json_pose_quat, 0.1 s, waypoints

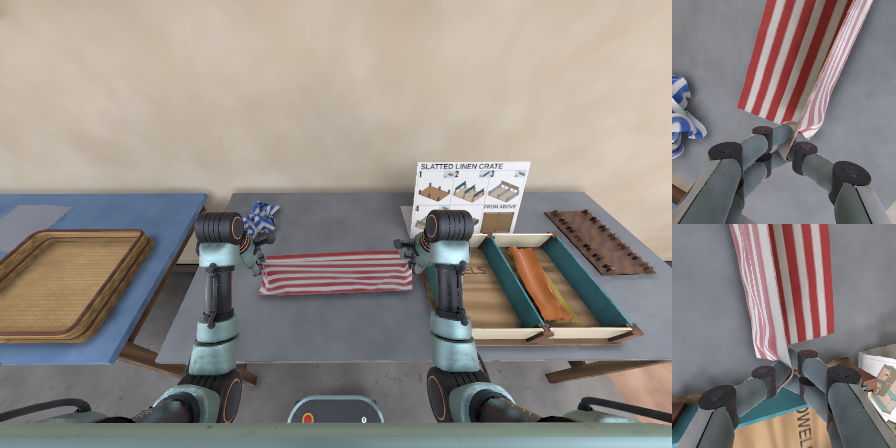R 492 -225 153, 24 3 -97, 97 -7 24, 0, tips 0 -3 145, 12 3 148, -12 3 147. L 487 228 154, 24 -3 -97, -92 -34 -22, 0, tips 0 5 145, 12 0 146, -12 -1 147. Base. Head 0 48. Camera 131 0 727, 67 0 -74, 0 -100 0
{"right": {"position": [0.492, -0.225, 0.153], "rotation": [0.072, 0.725, 0.678, 0.099], "gripper": 0.000, "thumb": [0.000, -0.003, 0.145], "index": [0.012, 0.003, 0.148], "middle": [-0.012, 0.003, 0.147]}, "left": {"position": [0.487, 0.228, 0.154], "rotation": [0.057, -0.810, 0.573, -0.108], "gripper": 0.000, "thumb": [0.000, 0.005, 0.145], "index": [0.012, 0.000, 0.146], "middle": [-0.012, -0.001, 0.147]}, "base": [0.000, 0.000, 0.000], "head": [-0.001, 0.838]}

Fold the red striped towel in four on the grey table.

{"right": {"position": [0.522, -0.224, 0.130], "rotation": [0.043, 0.721, 0.688, 0.070], "thumb": [0.000, 0.024, 0.126], "index": [0.012, -0.024, 0.132], "middle": [-0.012, -0.021, 0.133]}, "left": {"position": [0.514, 0.230, 0.130], "rotation": [0.050, -0.807, 0.580, -0.095], "thumb": [0.000, -0.024, 0.125], "index": [0.012, 0.021, 0.132], "middle": [-0.012, 0.022, 0.132]}, "head": [-0.001, 0.832]}
